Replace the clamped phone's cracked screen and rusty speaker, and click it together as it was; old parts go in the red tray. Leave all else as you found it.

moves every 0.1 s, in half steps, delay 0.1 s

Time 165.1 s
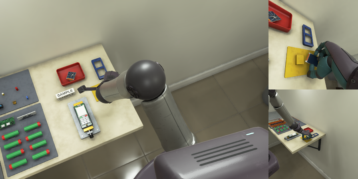C560 R481773409507599512503488599019t516523607i517569608m507544574r490540566l478539559e510649342

Rt500501499m500500497r500500497l501501497
Rt500504500i500496499
Rt500504499i500496499m500500497r500500497
Rt501504499i501494499m500500497r500500497l500500498
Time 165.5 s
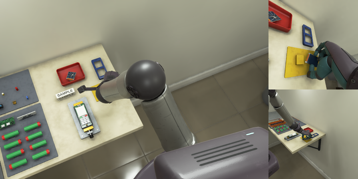C560 R481773409507599512503488599019t516522606i517568607m507544571r490540563l479540557e510649342

Rt501505498m500500497l500500498
Rm500500497r500500497l500500498
Rt500505498i501493498m500500497r500500497l500501498
R502496500
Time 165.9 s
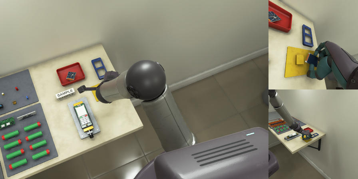C560 R481773409507599512503488599018t517523606i517569608m507544568r490540560l479540554e510649342

R502490500m500500497r500501498l500501498
R502480500
R502470500
R504456500m500501499r499501499l500501499
